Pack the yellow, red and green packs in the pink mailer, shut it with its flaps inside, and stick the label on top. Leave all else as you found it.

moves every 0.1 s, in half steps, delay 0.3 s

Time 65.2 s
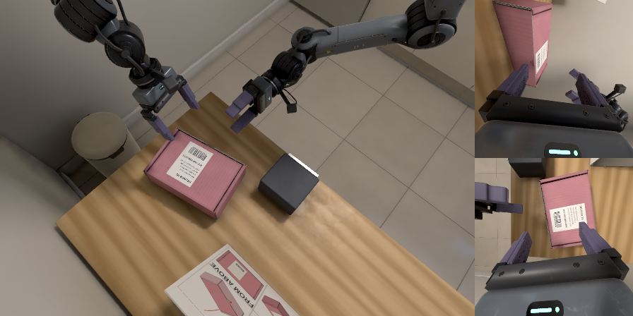C566 R469656339539588474450497414094e401579416 L498669346431518429487402487094e612623389

done
